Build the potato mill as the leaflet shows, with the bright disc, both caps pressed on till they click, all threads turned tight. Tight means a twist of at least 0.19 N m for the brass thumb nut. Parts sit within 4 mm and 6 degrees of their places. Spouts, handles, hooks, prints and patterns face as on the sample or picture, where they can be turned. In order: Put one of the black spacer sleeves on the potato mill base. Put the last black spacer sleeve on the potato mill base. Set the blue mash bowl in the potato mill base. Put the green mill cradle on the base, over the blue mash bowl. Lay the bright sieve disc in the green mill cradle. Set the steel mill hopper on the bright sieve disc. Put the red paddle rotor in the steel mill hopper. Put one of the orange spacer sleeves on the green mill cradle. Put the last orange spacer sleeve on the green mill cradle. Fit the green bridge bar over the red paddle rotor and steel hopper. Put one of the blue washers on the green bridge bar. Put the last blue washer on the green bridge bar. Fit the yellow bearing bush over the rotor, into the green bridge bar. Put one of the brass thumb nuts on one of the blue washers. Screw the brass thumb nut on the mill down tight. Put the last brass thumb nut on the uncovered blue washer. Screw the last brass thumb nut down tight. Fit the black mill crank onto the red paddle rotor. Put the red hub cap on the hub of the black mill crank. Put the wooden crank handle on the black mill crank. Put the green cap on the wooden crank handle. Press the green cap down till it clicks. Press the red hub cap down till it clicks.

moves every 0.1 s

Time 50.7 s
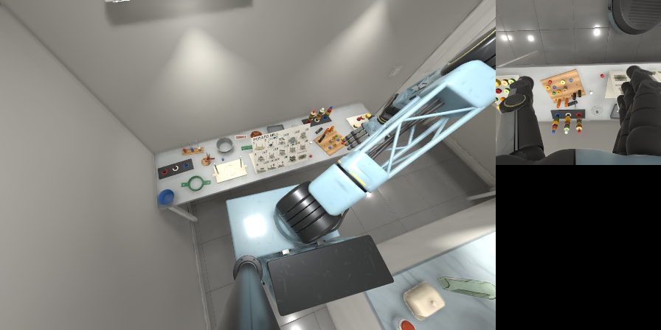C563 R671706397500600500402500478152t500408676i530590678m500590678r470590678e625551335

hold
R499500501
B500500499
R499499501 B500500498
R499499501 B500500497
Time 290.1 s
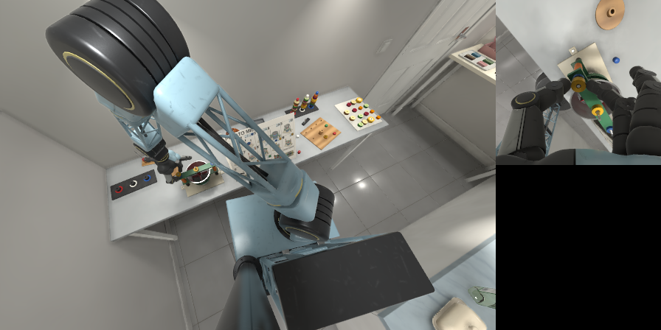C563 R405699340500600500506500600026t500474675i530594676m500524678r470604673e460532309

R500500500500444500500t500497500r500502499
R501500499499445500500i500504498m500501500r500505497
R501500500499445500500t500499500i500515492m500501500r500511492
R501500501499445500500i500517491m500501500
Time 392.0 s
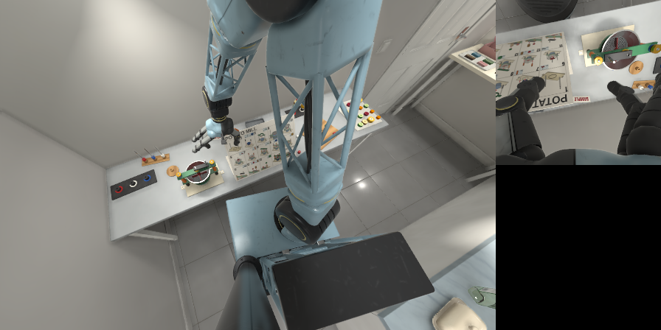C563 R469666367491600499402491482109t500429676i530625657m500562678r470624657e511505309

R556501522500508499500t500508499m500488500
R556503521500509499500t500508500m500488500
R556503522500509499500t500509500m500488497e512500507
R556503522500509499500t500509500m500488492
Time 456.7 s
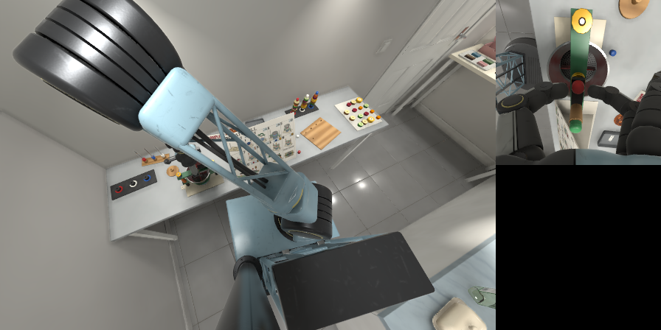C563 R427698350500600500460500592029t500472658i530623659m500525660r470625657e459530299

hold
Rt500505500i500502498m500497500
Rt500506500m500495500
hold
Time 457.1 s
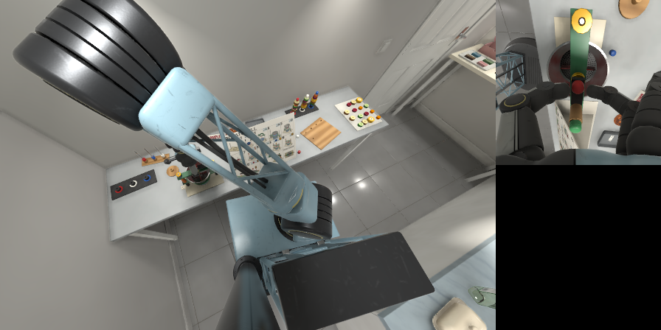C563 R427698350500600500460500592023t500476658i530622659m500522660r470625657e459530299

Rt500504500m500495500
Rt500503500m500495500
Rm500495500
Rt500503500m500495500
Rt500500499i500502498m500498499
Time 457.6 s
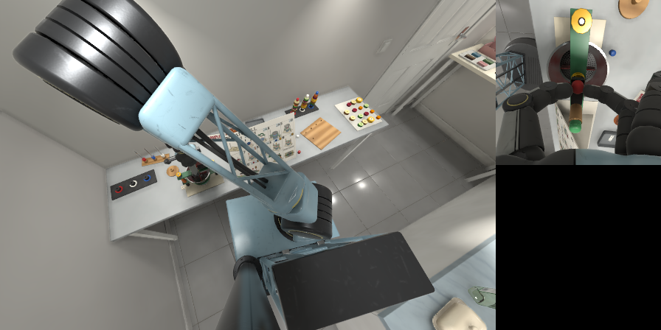C563 R427698350500600500460500592015t500479658i530622660m500517660r470625657e459530299

Rt500501498i500500499m500496497r500497502
Ri500498501r500496504
R499498500t500504498i500498501m500495498r500495504
R498495499500498500500
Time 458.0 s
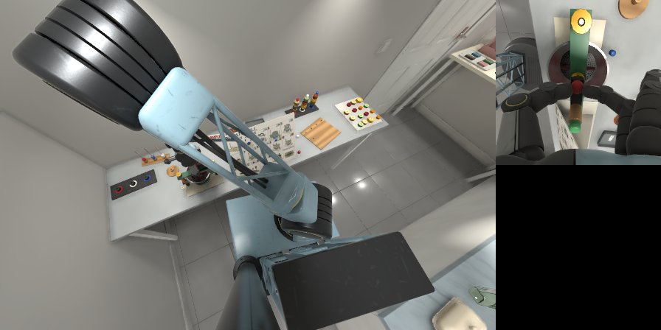C563 R427698350500600500460500592014t500479657i530615665m500516659r470619662e459530299

R497494499i500502498r500499501
R496496498m500495498r500495503
R496498499t500504498i500503498m500494497r500494504
Ri500503498m500493497
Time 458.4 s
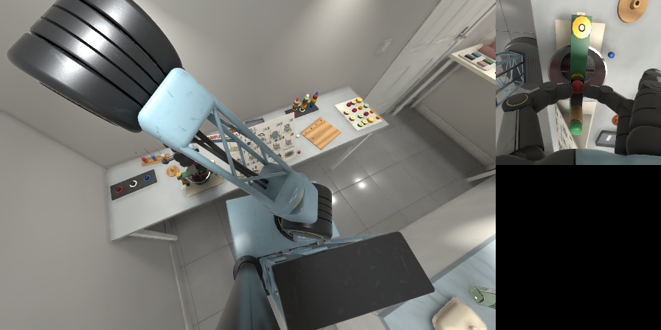C563 R425697349500600500458500591014t500479658i530613667m500516660r470614665e459529298

Rt500505498i500502499m500492496r500492505
Rt500506498i500499500m500491496r500492505
Rt500506497i500498502r500492505
Rt500507497i500496503m500489495r500493504
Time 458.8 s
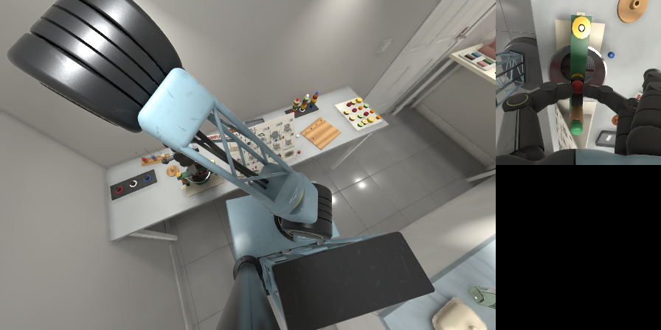C563 R425697349500600500458500591013t500479658i530613667m500516660r470606671e459529298

R501501500500502500500i500493505m500488494r500493504
R501501501500504500500t500508496i500494504r500493504
R501503501i500498501r500494503
R501504501i500499501r500495502
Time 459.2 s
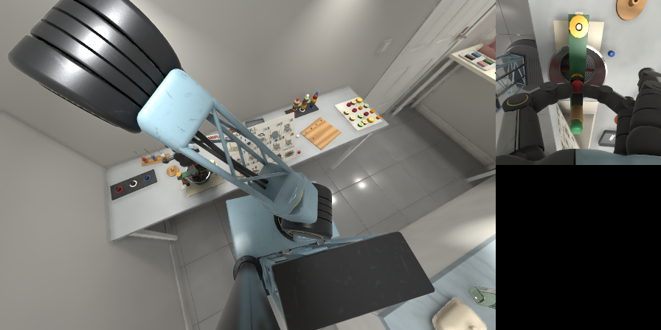C563 R425697350500600500461500592013t500479658i530607670m500516660r470598675e459530298

Ri500497502r500496502
hold
R500501499i500499500
hold
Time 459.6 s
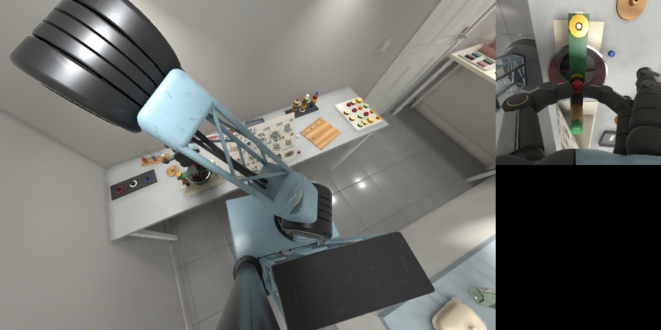C563 R425698350500600500461500592013t500479658i530605672m500516660r470595676e459530299

Ri500499500
Ri500496502
Rt500505498i500497502m500492496
Rt500501499i500501500m500498499
Rt500499500m500501500
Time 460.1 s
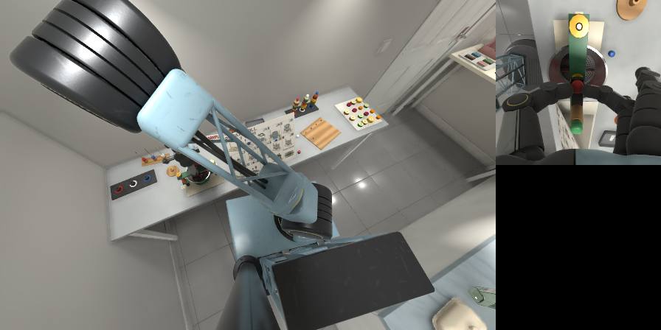C563 R425698350500600500461500592013t500479658i530604673m500516660r470595676e459530298

Ri500502499
Rt500498500m500502500
Rt500498500
Rt500495500m500505500
Rt500494500i500508494m500508500r500512494
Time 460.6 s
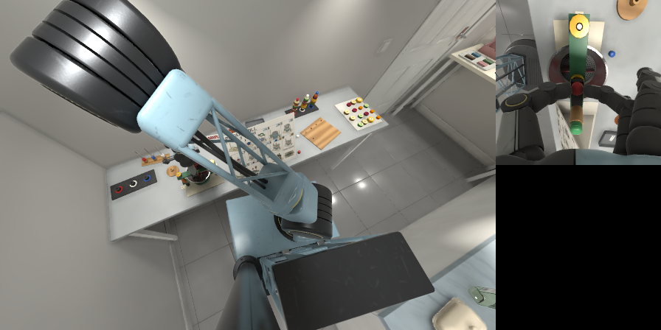C563 R425698349500600500461500592017t500478658i530605672m500518660r470595676e459530299

Rt500496500i500514490m500506500r500517491
Ri500516488m500504500r500521487
Ri500512490r500515489
Ri500507494r500513490
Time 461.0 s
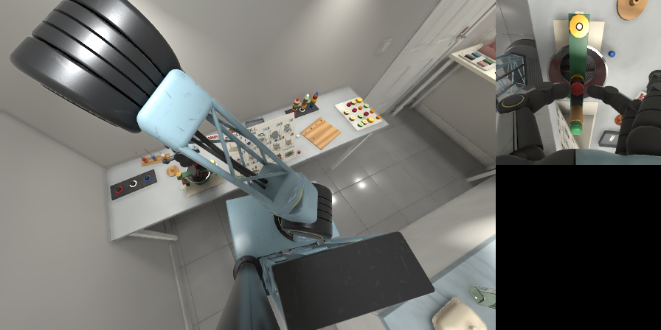C563 R426698350500600500461500592028t500473658i530620661m500524660r470615665e459530299

Ri500504496r500509493
Ri500503498r500506495
hold
Rr500501499
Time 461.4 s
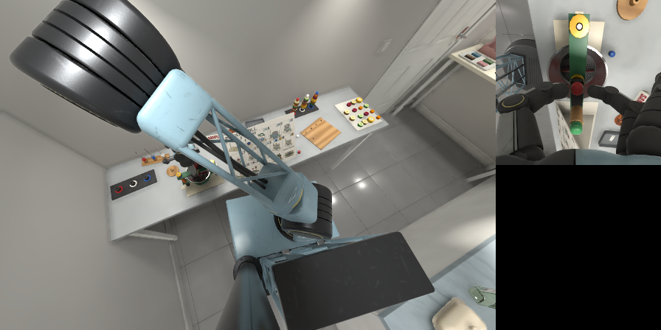C563 R426698350500600500461500592028t500473658i530625657m500525660r470623658e459530299

hold
hold
R500490500t500496500m500504500
R500477500t500493500m500508500e511488488
R500464500t500492500m500508500e518481482
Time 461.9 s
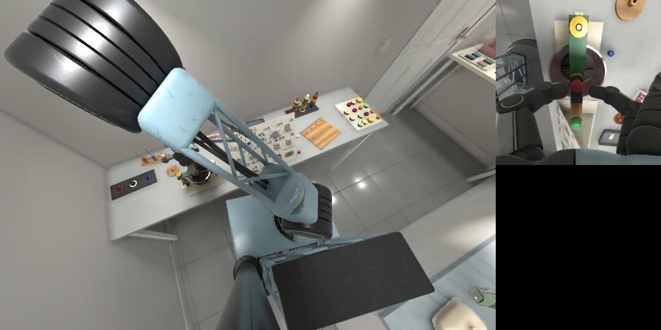C563 R426694349500600500461500592034t500470658i530625657m500528660r470625657e461528296

R501458500e522479481
R500455500e525478481
R500454500e525479482
R500457500e524481485
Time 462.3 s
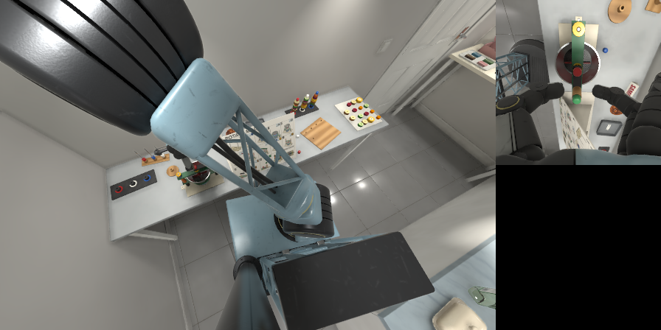C563 R426676349500600500461500592044t500465658i530625657m500533660r470625657e471519289

R500462500e522484488
R500475501e514491493
Re506496497
R500498500
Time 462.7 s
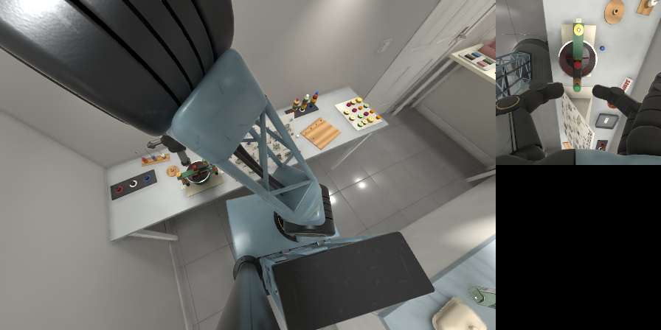C563 R426666350500600500461500592045t500465658i530625657m500533660r470625657e477515286

hold
hold
hold
hold
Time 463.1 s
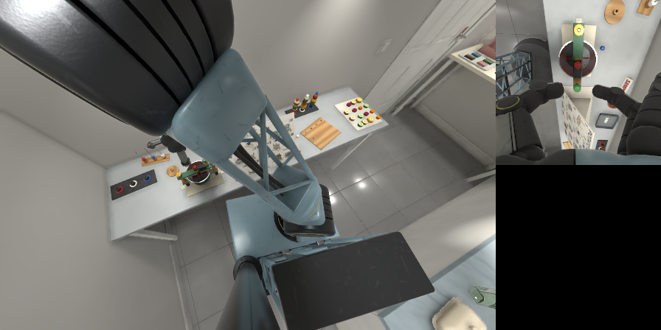C563 R426666350500600500461500592045t500465658i530625657m500533660r470625657e477515286

hold
hold
hold
hold
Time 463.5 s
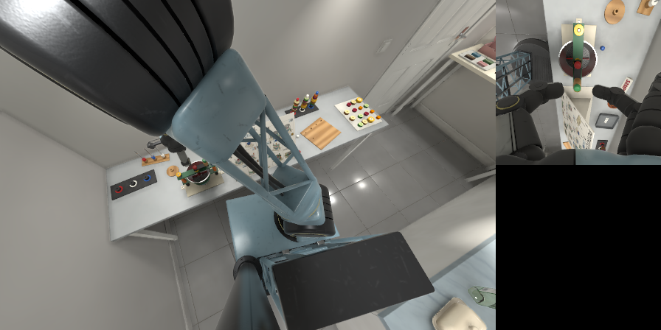C563 R426666350500600500461500592045t500465658i530625657m500533660r470625657e477515286

hold
hold
hold
hold
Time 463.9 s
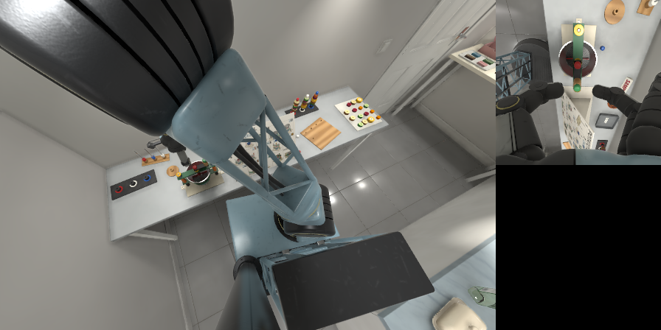C563 R426666350500600500461500592045t500465658i530625657m500533660r470625657e477515286

done
